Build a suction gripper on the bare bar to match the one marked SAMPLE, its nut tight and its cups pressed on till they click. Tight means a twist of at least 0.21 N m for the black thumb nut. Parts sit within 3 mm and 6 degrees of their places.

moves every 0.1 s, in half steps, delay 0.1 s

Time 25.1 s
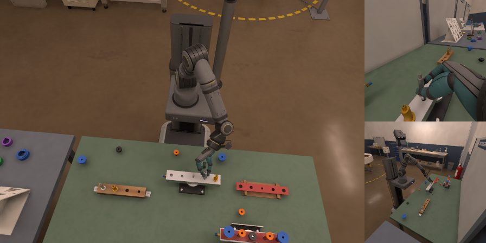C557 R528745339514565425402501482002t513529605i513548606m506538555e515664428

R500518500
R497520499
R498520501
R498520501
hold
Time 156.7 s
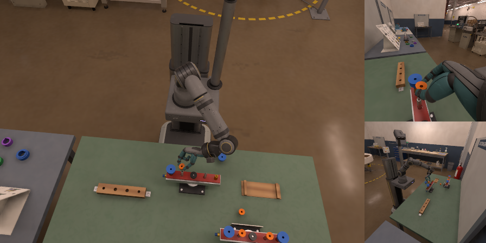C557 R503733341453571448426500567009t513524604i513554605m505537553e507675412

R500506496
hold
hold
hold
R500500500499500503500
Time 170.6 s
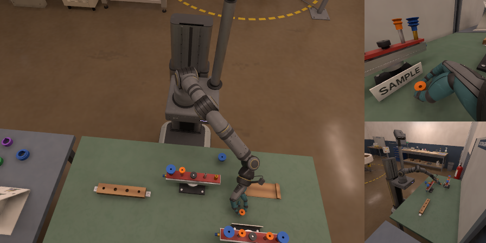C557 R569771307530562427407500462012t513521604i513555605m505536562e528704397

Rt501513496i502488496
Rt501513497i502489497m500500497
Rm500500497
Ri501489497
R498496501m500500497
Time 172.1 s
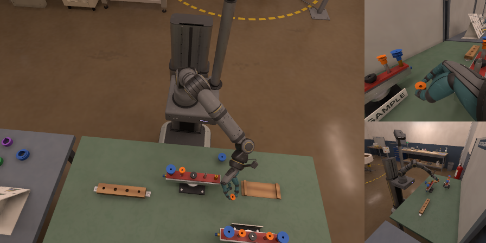C557 R552746320524561425405500470008t513524604i513553605m505537553e515679408

R404424573501516502500
R400428575500516500500
R402436574502514499500
R407446570502514499500
R427476554
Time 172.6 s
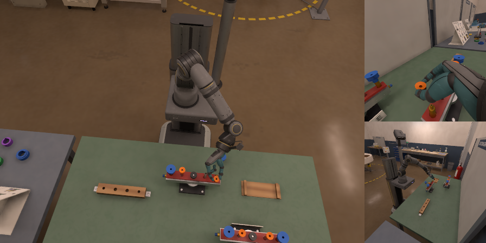C557 R533732335516561423402500480008t513524604i513553605m505537553e509664427

R450506536501508502500
R473518519
hold
hold
hold
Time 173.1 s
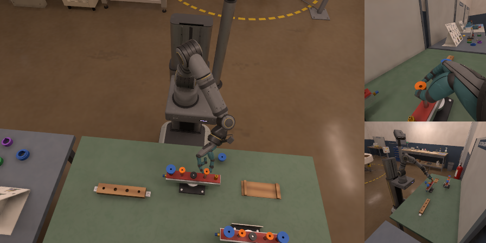C557 R528734339513562422402499482010t513523604i513554605m505537553e508662432

hold
hold
hold
hold
R499502498
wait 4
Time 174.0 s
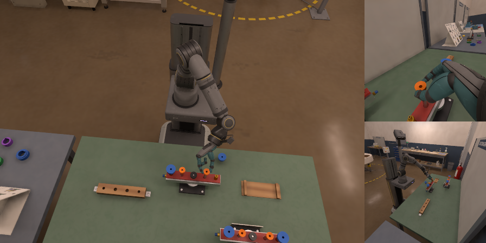C557 R528734338513562422402499483011t512522605i513554605m505537553e508662431

R497500503497500497500
R498502505496500495500
R496504506496500495500
R497508503497500497500
R498512501
R498514501
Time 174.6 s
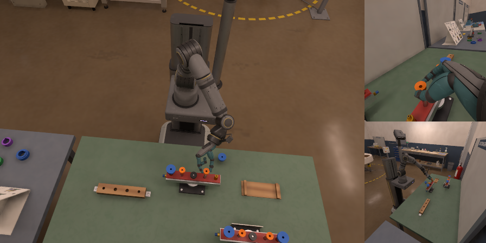C557 R528735339515559421402501482011t512522605i513554605m505537553e508662432

R498514501
R498514501
hold
hold
hold
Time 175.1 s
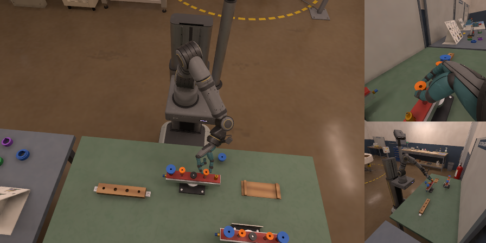C557 R528737339515559421402501482011t512522605i513554605m505537553e508663430

hold
R498500501t501509498i502491498
Rt500503499i500497499
Rt500499500i500501500
R498500501t500499500
Rt500498500i500502500
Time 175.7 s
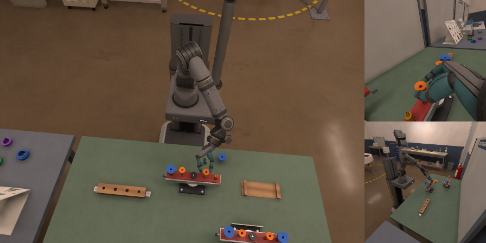C557 R528737339515559421402501482013t512521605i512556606m505537553e508663430

R498498501t500498500i500502500
R498492501t500494500i500506500m500500501
R497486499i500506500m500499505
R497480499t500496500m500498506
R497476499t500505500i500495500m500499508
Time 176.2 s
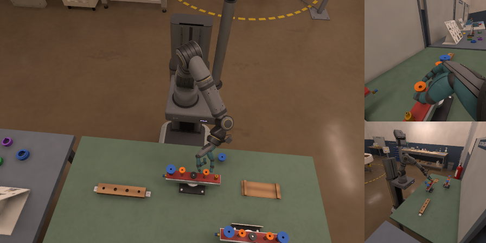C557 R528736340515559421402501482021t512516605i512562606m505537555e508662431

R497480499t500507500
R500484500
Rt500506500i500493500
Rt500505500i500493500
Rt500504500i501493500
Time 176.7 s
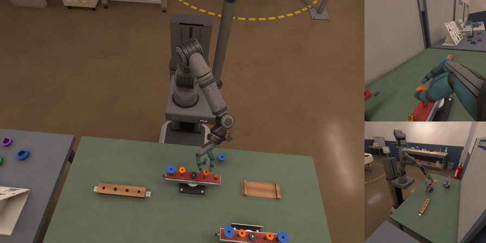C557 R528733340515559421402501482010t512523605i512555606m506536562e509661433

R497500499t500505500i501493500
R497500499t500505500i501493500
Rt500505500i501493500
Rt500505500i501494499
Rt500506500
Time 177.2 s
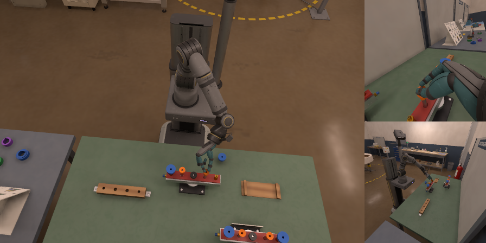C557 R528733340515559421402501482000t513530605i514543606m506536562e508661433

Rt500506500
Rt500503499i500498499
Rt501508497i501492497m500500499
Rt501504498i501495498m500500498
Rt501505498i501495498
R500510500m500500498
